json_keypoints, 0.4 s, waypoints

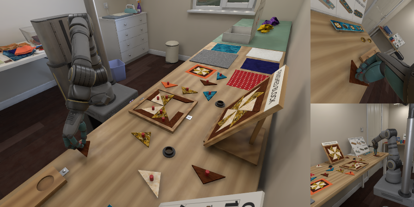R 379 -321 58, 0 0 -100, 23 -97 0, 4, tips 13 30 104, 17 44 105, 3 49 105. Base. Camera 782 -443 462, -48 64 -60, 82 57 -5
{"arm": {"points": [379.0, -320.3, 178.3, 376.5, -309.2, 58.2, 382.0, -332.1, 58.3], "thumb": [13.0, 30.2, 104.4], "index": [17.5, 43.9, 104.8], "middle": [3.0, 48.8, 105.3]}, "base": [0.0, 0.0, 0.000]}

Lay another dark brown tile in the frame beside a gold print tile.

{"arm": {"points": [434.3, -192.7, 195.4, 427.7, -185.6, 75.4, 440.9, -200.7, 75.5], "thumb": [12.6, 33.5, 103.6], "index": [17.5, 43.4, 104.2], "middle": [3.3, 45.6, 104.1]}}
